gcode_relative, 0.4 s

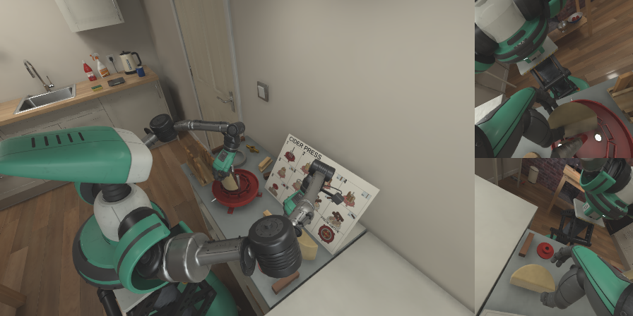R 456 -366 137, 2 -14 -99, -91 41 -8, 62, tips 15 8 124, 24 86 125, 6 85 125, -10 40 66, -21 39 59. L 431 -5 186, 17 9 -98, 99 -3 17, 33, tips 16 -21 124, 23 -73 126, 6 -67 125, -10 -43 56, -22 -41 51. Base. Camera 59 -579 831, 48 60 -64, 72 -69 -11

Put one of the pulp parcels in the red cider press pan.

T1 G91 G1 X0.0 Y0.0 Z0.0 A0.0 B0.0 C0.0 S62.2
T2 G91 G1 X5.1 Y3.9 Z-6.6 A-0.1 B0.1 C-1.0 S18.9
